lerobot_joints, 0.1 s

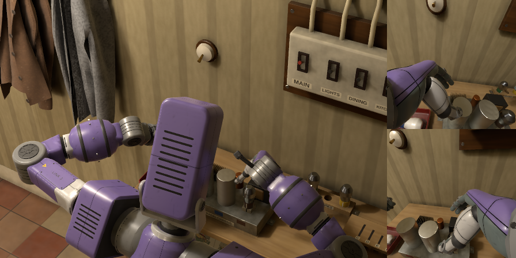R joints 102 29 -63 118 -132 76 -87, 515 65 1023, 2 58 -81, 100 1 3, 78, tips 15 0 124, 21 93 126, 4 94 125, -12 93 122. L joints 83 91 -49 128 70 -42 84, 500 264 1021, 26 -62 -74, -92 -39 -1, 54, tips 15 -12 124, 21 -81 125, 4 -81 126, -13 -82 122. Torso joints 376. Base. Camera -652 -684 2335, 60 48 -64, 60 -80 -4
{"right_j1.pos": 102.3, "right_j2.pos": 29.4, "right_j3.pos": -63.3, "right_j4.pos": 118.3, "right_j5.pos": -131.9, "right_j6.pos": 75.5, "right_j7.pos": -87.5, "right_grip.pos": 81, "right_thumb_x.pos": 15.0, "right_thumb_y.pos": 0.1, "right_thumb_z.pos": 124.0, "right_index_x.pos": 21.4, "right_index_y.pos": 93.2, "right_index_z.pos": 125.5, "right_middle_x.pos": 4.0, "right_middle_y.pos": 93.6, "right_middle_z.pos": 125.5, "right_ring_x.pos": -12.3, "right_ring_y.pos": 93.3, "right_ring_z.pos": 121.8, "left_j1.pos": 83.1, "left_j2.pos": 90.6, "left_j3.pos": -49.3, "left_j4.pos": 127.6, "left_j5.pos": 70.1, "left_j6.pos": -42.2, "left_j7.pos": 84.0, "left_grip.pos": 57, "left_thumb_x.pos": 15.2, "left_thumb_y.pos": -11.7, "left_thumb_z.pos": 124.1, "left_index_x.pos": 21.2, "left_index_y.pos": -81.1, "left_index_z.pos": 124.9, "left_middle_x.pos": 4.2, "left_middle_y.pos": -81.2, "left_middle_z.pos": 125.6, "left_ring_x.pos": -12.6, "left_ring_y.pos": -81.8, "left_ring_z.pos": 121.9, "t1.pos": 376.0, "forward.pos": 0.0, "left.pos": 0.0, "turn_left.pos": 0.0}

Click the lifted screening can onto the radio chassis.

{"right_j1.pos": 101.9, "right_j2.pos": 33.5, "right_j3.pos": -61.1, "right_j4.pos": 120.4, "right_j5.pos": -128.8, "right_j6.pos": 75.4, "right_j7.pos": -89.4, "right_grip.pos": 81, "right_thumb_x.pos": 14.8, "right_thumb_y.pos": 0.3, "right_thumb_z.pos": 123.9, "right_index_x.pos": 21.3, "right_index_y.pos": 93.0, "right_index_z.pos": 125.6, "right_middle_x.pos": 4.0, "right_middle_y.pos": 93.9, "right_middle_z.pos": 125.3, "right_ring_x.pos": -12.2, "right_ring_y.pos": 93.5, "right_ring_z.pos": 121.8, "left_j1.pos": 83.0, "left_j2.pos": 90.6, "left_j3.pos": -49.4, "left_j4.pos": 127.6, "left_j5.pos": 70.0, "left_j6.pos": -42.2, "left_j7.pos": 84.0, "left_grip.pos": 57, "left_thumb_x.pos": 15.2, "left_thumb_y.pos": -11.8, "left_thumb_z.pos": 124.2, "left_index_x.pos": 21.2, "left_index_y.pos": -81.2, "left_index_z.pos": 124.9, "left_middle_x.pos": 4.3, "left_middle_y.pos": -81.1, "left_middle_z.pos": 125.6, "left_ring_x.pos": -12.6, "left_ring_y.pos": -81.9, "left_ring_z.pos": 121.9, "t1.pos": 376.3, "forward.pos": 0.1, "left.pos": -0.1, "turn_left.pos": 0.0}
